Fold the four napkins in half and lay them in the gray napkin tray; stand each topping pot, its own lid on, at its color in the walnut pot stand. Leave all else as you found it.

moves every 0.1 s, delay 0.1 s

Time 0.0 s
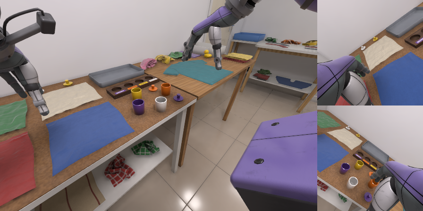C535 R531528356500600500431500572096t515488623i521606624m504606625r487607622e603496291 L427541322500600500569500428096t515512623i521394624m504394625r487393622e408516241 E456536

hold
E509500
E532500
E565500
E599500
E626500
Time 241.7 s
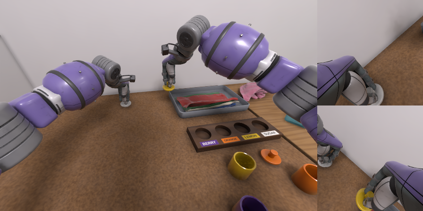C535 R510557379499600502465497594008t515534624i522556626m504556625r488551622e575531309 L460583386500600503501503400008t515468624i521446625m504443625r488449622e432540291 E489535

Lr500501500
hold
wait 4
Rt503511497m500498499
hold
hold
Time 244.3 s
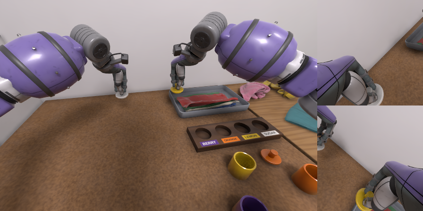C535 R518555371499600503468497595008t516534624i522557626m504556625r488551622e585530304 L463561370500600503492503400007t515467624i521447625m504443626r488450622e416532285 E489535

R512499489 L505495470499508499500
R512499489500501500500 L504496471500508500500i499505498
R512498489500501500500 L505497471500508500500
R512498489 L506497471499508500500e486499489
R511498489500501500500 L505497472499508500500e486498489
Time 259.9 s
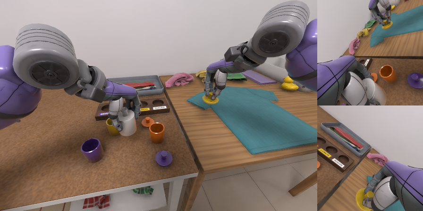C535 R543552348500600503476497597008t516534624i522557626m505556626r488551622e609530284 L478559326501600501448502415044t515485624i522427625m504424625r488431622e399536273 E489535

L510496529500495500500
L511496529501496500500
L512498529501496500500
L512498530501495500500
Rt502510497m500497498 L512498530501495500500
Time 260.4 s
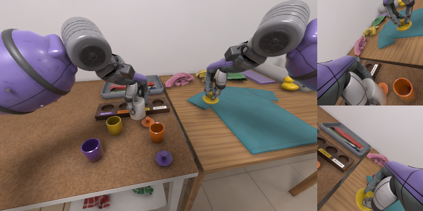C535 R543552348500600503476497597008t516534624i522557626m505556626r488551622e609530284 L484558341501600501455501411044t515485624i522427625m504424625r488431622e410533281 E489535

L511499529500496500500
L511500529500496500500
L512501530501495500500
L512502530501495500500
L512503530501496500500
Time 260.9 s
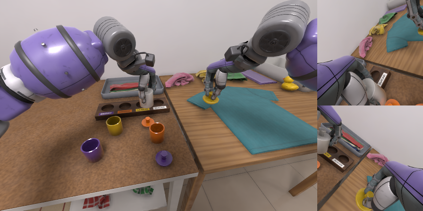C535 R543552348500600503476497597008t516533624i522556625m504556625r488551622e609530284 L490558357501600501463501407044t515485624i522427625m504424625r488431622e423532288 E489535

L512504530501496500500
L511505528501496500500e528494508
L510506526501496500500
L509506524501496500500t502485498i498509499m501506499r500501499
L508506520501497500500
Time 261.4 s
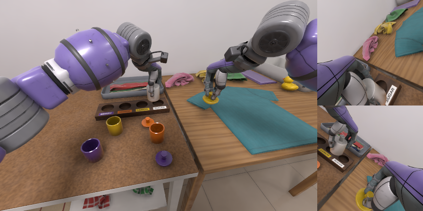C535 R543552348500600503476497597008t516533624i522556625m504556625r488551622e609530284 L496561372501600501470501405044t515485624i522427625m504424625r488431622e438530293 E489535

L507506518501497500500
L506509514e519498502
L505511511500499500500e516496501
L504512509500499500500e514497501
L503512508e511498500
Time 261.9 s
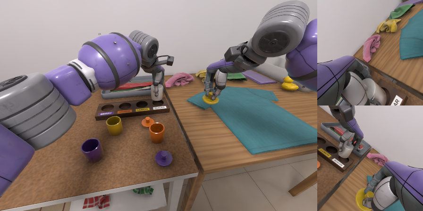C535 R543552348500600503476497597008t516533624i522556625m504556625r488551622e609530284 L499566380501600501474501404044t516485624i520427626m504424625r488431621e450529295 E489535

L502510506501499500500t499485498e508500501
L501507505
L501504502
hold
L500500500
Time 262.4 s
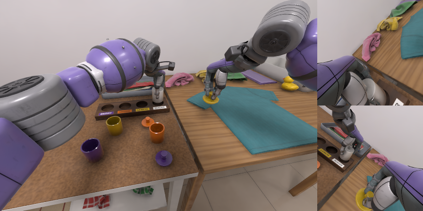C535 R543552348500600503476497597008t516533624i522556625m504556625r488551622e609530284 L500570383501600502475502403044t515485624i520427626m504424625r488431621e455529295 E489535

hold
hold
L501502500
L502505500
L502506500
L500505500
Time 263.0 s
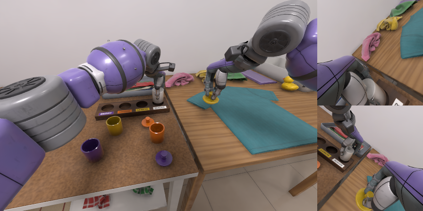C535 R543552348500600503476497597008t516533624i522556625m504556625r488551622e609530284 L500571383501600502475502403044t515485624i520427626m504424625r488431621e455529295 E489535

L500504500
L500504500
L500504500
L500503500
L500503500
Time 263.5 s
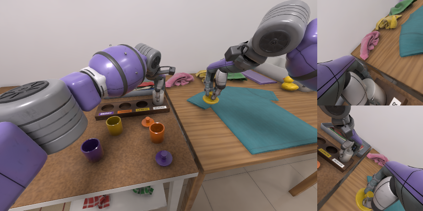C535 R543552348500600503476497597008t516533624i522556625m504556625r488551622e609530284 L501574383501600502475502403044t515485624i520427626m504424625r488431621e455531295 E489535

L500504500
L500504500
L500504499
L500504499
L500504500
